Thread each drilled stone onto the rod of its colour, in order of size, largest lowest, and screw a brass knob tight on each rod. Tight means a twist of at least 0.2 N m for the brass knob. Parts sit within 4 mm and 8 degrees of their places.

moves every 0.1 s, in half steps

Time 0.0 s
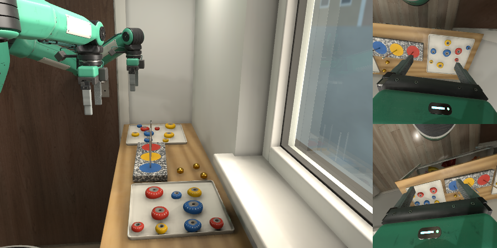C518 R435563472501600499495501600110e419497382 L447568583499600500496500600110e375550629

R498498499 L498498499
B502497502
B507489509
B514478518
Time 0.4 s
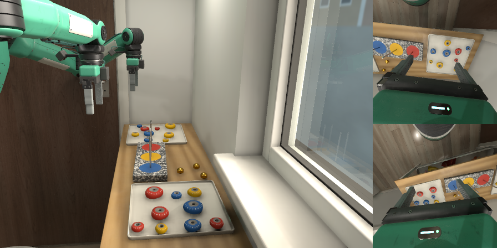C518 R437562473501600499494501600110e422497381 L447568583500600500494500600110e375550628

R501502492 L501498492 B521467527
B526458533
B531451539
B534447542
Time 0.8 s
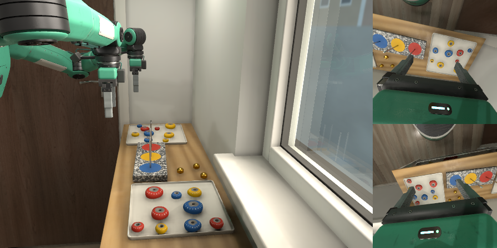C518 R449563468500600499485501599110e443498376 L449568579499600500485500599110e374550617

B536445544
B535447544
B533450541
B528455536
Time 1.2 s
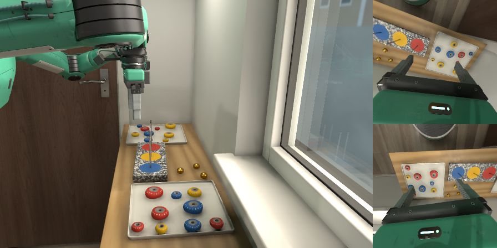C518 R467563464500600500473501596110e472497373 L453568574499600500473500596110e373550603

B523462530
B517472523
B511483514
hold
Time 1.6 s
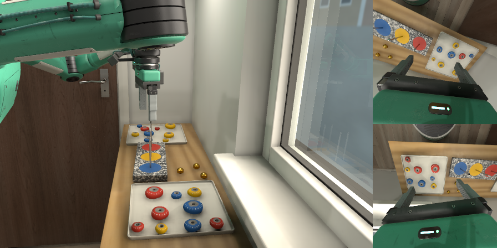C518 R477563462500600500466500594110e489497372 L455568571499600500466499594110e373550595

hold
L495498502
hold
hold
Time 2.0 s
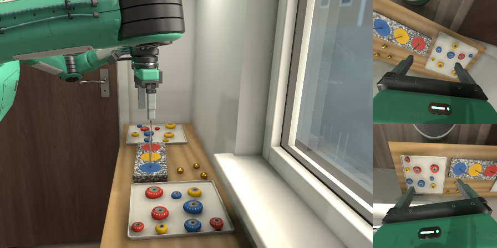C518 R476562463501600499466501594110e489497372 L454568572499600500466500594110e373550595

R502484496501514503500 L507508508499510502500e502486505
R499474497501532507460 L511518525498520504460e500472511
R499498502500558511460 L517532545499538508460e505460513
R501536503498578514465 L524544559500554511463e514450513
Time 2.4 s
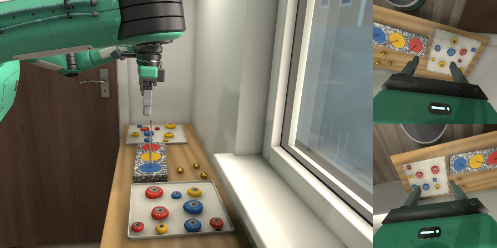C518 R476562464495600500496500600068e489497371 L458574579495600499486500599072e373545597

R503562503502592516500 L530550569501566513500e526444510
R504568502505598518500 L533550572503574517500e538466498
R503566499508600517500 L532550569506582516500e548490487
R503562499511602514500 L529550566508586517500e548500482
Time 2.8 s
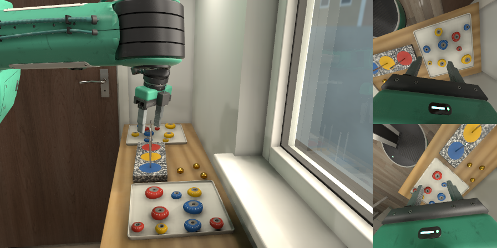C518 R478576464486598511563500578063e489505368 L464585595484598507540500591067e379538597

R502560501513602510500 L529548566511586514500e542498484
R502560501516600509500 L529548566514586513500
R504560502516600507500 L529548566517586512500
R504560500518600504500 L533548563518586508500
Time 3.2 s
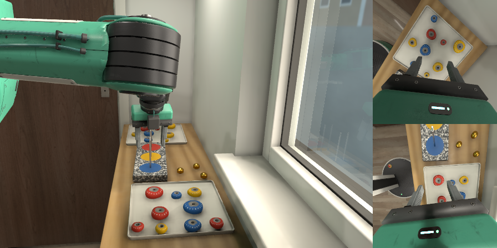C518 R479589465496595530599500515063e487514360 L471596610484595526586501551067e386537595

R504560500517598501500 L535548564519584506500
R503560499518596499500 L533548563520582505500
R504560500516592494500e495570506 L533548563518578499500
R504558500512586492500 L531548562517572497500
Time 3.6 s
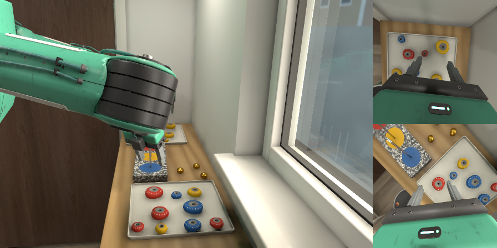C518 R480601465517591536590500456063e486527357 L477605622499591541600501502067e386539594

R503554499510574492500 L527542556515560496500
R503550499509562491500 L524536544511546496500
R503542497506548492500 L520528533508534497500
R501532498504536495500e495540526 L515522524505526498500
